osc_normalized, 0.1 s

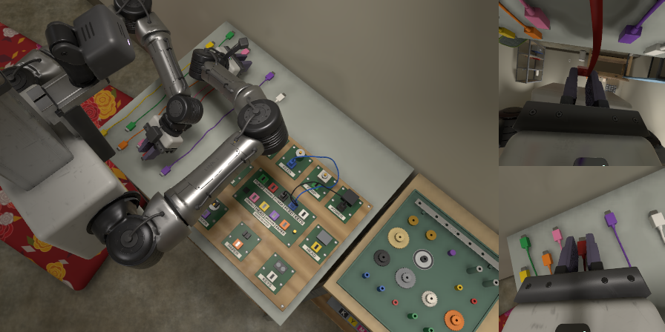R 598 71 57, 79 -8 -61, -12 -99 -2, 17. L 196 14 78, -78 10 -62, -11 -99 -2, 17. Base. Camera 106 -503 1185, 24 25 -94, 75 -66 1

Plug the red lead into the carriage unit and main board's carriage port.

[-0.014, -0.032, 0.043, 0.023, 0.075, -0.078, 1.00, 0.052, -0.061, 0.066, -0.019, -0.087, -0.081, 1.00, 0.000, 0.000, 0.000]
